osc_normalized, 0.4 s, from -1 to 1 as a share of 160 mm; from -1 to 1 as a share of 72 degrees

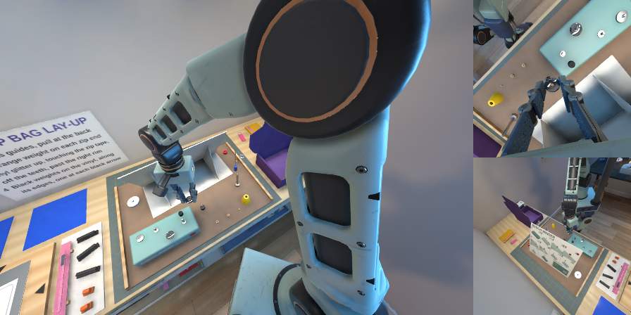R 197 403 1002, -5 -3 -100, -38 93 -1, 28. Base. Camera -5 158 1525, 63 19 -75, 29 -96 0

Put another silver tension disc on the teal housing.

[-0.441, 0.165, -0.173, 0.001, -0.003, 0.225, 0.74, 0.000, 0.000, 0.000]
